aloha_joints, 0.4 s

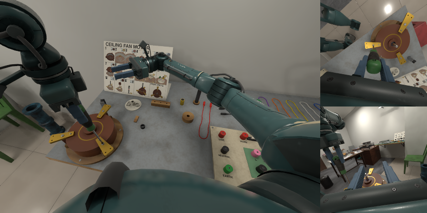R joints 70 20 -65 51 -26 72 -90, 578 5 253, -14 99 0, 99 14 1, 48. L joints 123 35 -107 114 -65 83 -4, 382 113 252, 1 0 -100, 98 22 1, 32. Torso joints 397. Base. Head -18 46. Camera 106 -25 506, 66 -22 -72, -32 -95 0
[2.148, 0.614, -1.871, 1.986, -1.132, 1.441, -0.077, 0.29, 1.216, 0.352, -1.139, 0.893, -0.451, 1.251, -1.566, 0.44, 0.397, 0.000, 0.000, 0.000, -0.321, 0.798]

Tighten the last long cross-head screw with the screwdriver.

[2.039, 0.633, -1.756, 1.983, -1.197, 1.514, -1.040, 0.00, 1.216, 0.351, -1.139, 0.890, -0.450, 1.252, -1.566, 0.44, 0.397, 0.000, 0.000, 0.000, -0.321, 0.797]
